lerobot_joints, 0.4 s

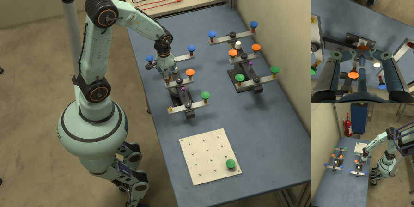R joints -15 4 132 -4 36 -60, 317 88 167, 1 0 -100, 21 98 0, 6, tips 0 -12 143, 9 5 141, -9 5 141. Torso joints 287. Base. Camera 95 -1209 1597, 7 62 -78, 97 -23 -9
{"j1.pos": -15.4, "j2.pos": 4.4, "j3.pos": 132.3, "j4.pos": -3.6, "j5.pos": 35.8, "j6.pos": -59.7, "grip.pos": 4, "thumb_x.pos": 0.0, "thumb_y.pos": -12.5, "thumb_z.pos": 142.8, "index_x.pos": 8.6, "index_y.pos": 5.3, "index_z.pos": 141.4, "middle_x.pos": -8.8, "middle_y.pos": 5.1, "middle_z.pos": 141.4, "t1.pos": 287.5, "forward.pos": 0.0, "left.pos": 0.0, "turn_left.pos": 0.0}

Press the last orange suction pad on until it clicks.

{"j1.pos": -15.3, "j2.pos": 5.5, "j3.pos": 132.5, "j4.pos": -3.7, "j5.pos": 34.4, "j6.pos": -59.6, "grip.pos": 16, "thumb_x.pos": 0.0, "thumb_y.pos": -20.2, "thumb_z.pos": 146.7, "index_x.pos": 16.7, "index_y.pos": 9.4, "index_z.pos": 146.3, "middle_x.pos": -16.8, "middle_y.pos": 9.2, "middle_z.pos": 146.3, "t1.pos": 287.4, "forward.pos": 0.0, "left.pos": 0.1, "turn_left.pos": 0.0}
